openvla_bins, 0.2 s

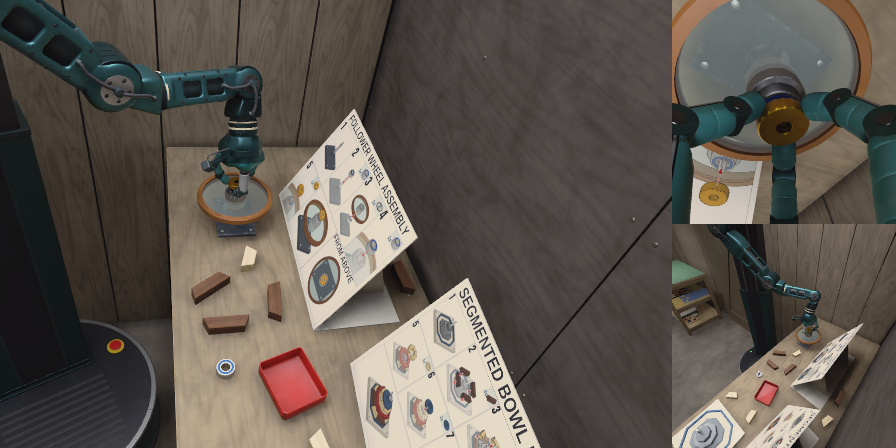R -227 -94 1170, -26 55 79, -28 -83 48, 29, tips 0 -23 152, 19 11 152, -20 11 152. Base. Camera 876, 18 -72 -67

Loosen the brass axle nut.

129 128 128 145 66 70 24 128 128 128 128 128 128 128 128 128 128 128 128
